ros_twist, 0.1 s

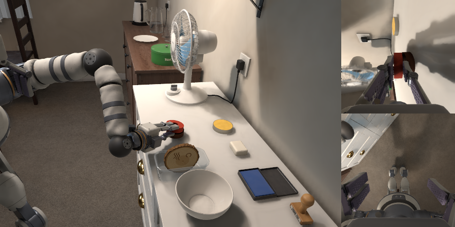R 343 4 1091, 0 0 -100, 0 -100 0, 120. L 510 450 846, 15 96 -23, -3 -23 -97, 19. Camera 889 -194 1371, -44 73 -52, 84 54 5

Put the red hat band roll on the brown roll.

right_twist: {linear: {x: 0.000, y: 0.000, z: 0.000}, angular: {x: 0.00, y: 0.00, z: 0.00}}
right_gripper: {position: 0.120}
left_twist: {linear: {x: 0.000, y: 0.000, z: 0.000}, angular: {x: 0.00, y: 0.00, z: 0.00}}
left_gripper: {position: 0.000}
